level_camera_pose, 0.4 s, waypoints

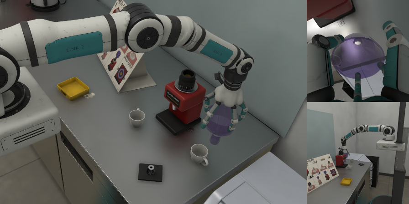R 337 834 896, 0 100 0, 81 0 -59, 112, tips 0 -63 147, 89 -29 145, 38 53 147, -38 52 147, -89 -29 145. Base. Camera 975, 6 66 75, 100 -9 0
R584709474500600500581500441112t500500500i500500500m500500500r500500500l500500500 B500500500

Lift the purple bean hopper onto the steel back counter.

Rt500499500m500501500r500501500
